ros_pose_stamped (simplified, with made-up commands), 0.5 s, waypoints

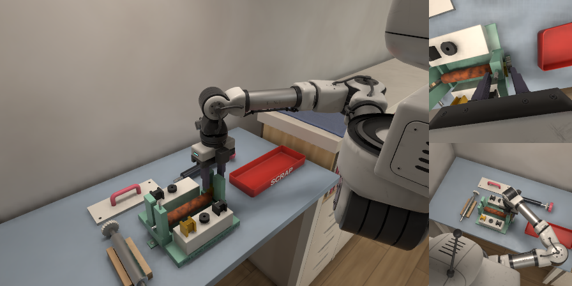R 620 -21 102, 0 1 -100, -1 -100 -1, 42. Base. Camera 182 360 555, 65 -57 -50, -66 -75 0
pose: {position: {x: 0.6203, y: -0.0208, z: 0.1019}, orientation: {x: -1.000, y: 0.006, z: 0.000, w: 0.004}}
gripper: {position: 0.0422}
base: {forward: 0.0000, left: 0.0000, turn_left: 0.000}

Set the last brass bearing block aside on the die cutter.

pose: {position: {x: 0.6201, y: -0.0209, z: 0.0860}, orientation: {x: -1.000, y: 0.008, z: 0.000, w: 0.004}}
base: {forward: 0.0003, left: -0.0001, turn_left: 0.000}
